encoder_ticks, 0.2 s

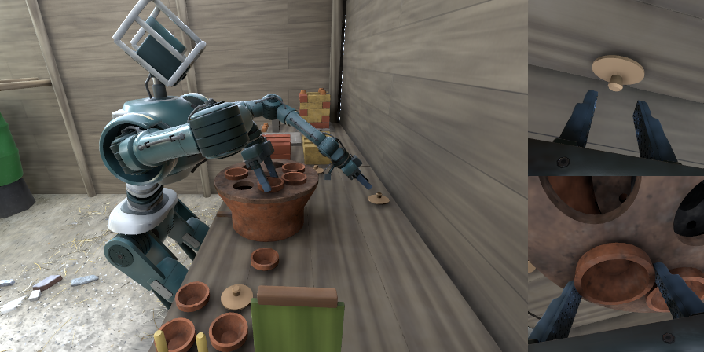R joints 109 34 -95 133 -96 91 -71, 365 -102 198, 37 -8 -92, 18 98 -1, 77. L joints 94 21 -121 68 57 -39 75, 708 149 77, 71 -1 -70, 1 100 -1, 40. Torso joints 299. Base. Camera 429 -852 527, -10 92 -38, 99 9 -5
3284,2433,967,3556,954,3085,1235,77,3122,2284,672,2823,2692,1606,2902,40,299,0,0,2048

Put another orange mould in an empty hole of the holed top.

3277,2432,961,3559,943,3081,1239,92,3122,2284,672,2823,2692,1606,2903,40,299,0,0,2048
